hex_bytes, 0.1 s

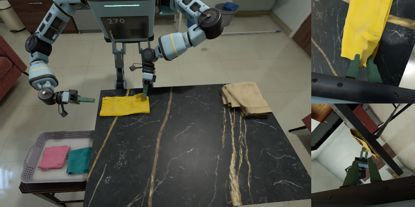R -324 678 505, 99 14 1, -13 86 49, 23. L -52 691 553, -16 77 -62, -7 61 79, 18. Base. Camera 1471, 1 81 58, 100 -1 0

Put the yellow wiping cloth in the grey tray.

7F27E37E47F4804800CB680180C7E5800800800CDA800800800
